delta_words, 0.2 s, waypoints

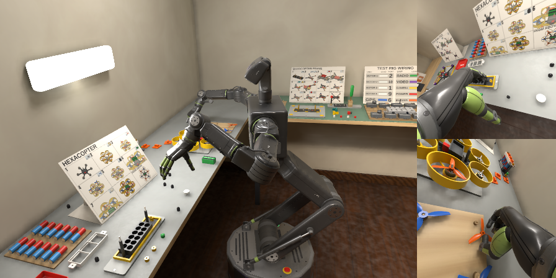R -148 750 2007, 0 100 0, -71 0 -71, 8, tips 18 30 106, 18 64 108, 6 44 74, -10 40 66, -21 39 60. L -166 581 1051, 0 100 1, 96 -1 28, 96, tips 15 12 123, 21 -106 124, 4 -106 125, -13 -107 122, -28 -104 102. Base. Camera 1590, -3 39 92, 100 8 0

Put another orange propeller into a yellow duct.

R left 3 down 7 away 3 cw 3 open 1t500500500i500499500m500500500r500500500l500500500 L right 0 B500500500
